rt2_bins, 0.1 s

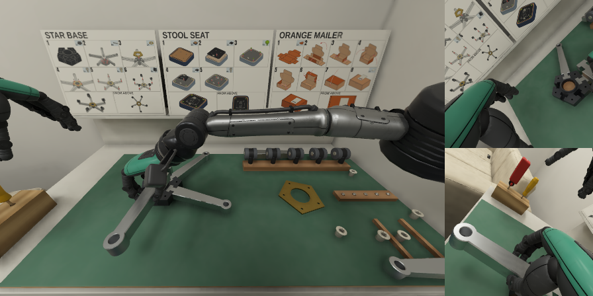R 428 180 145, 1 15 -99, 15 98 15, 25, tips 15 25 124, 24 65 125, 6 65 125, -10 42 56, -22 42 51. L 458 363 285, 0 -1 -100, -98 20 0, 96, tips 15 12 123, 21 -106 124, 4 -106 125, -13 -107 122, -28 -104 102. Base. Head 0 20. Camera 193 0 432, 84 0 -54, 0 -100 0

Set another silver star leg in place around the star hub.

0 125 136 119 127 128 136 228 128 128 128 128 128 128 128 128 128 128 128 128 128 128 128 128 128 128 128 128 128 0 128 128 128 128 128 128 128 128 128 128 128 128 128 128 128 128 128 128 128 128
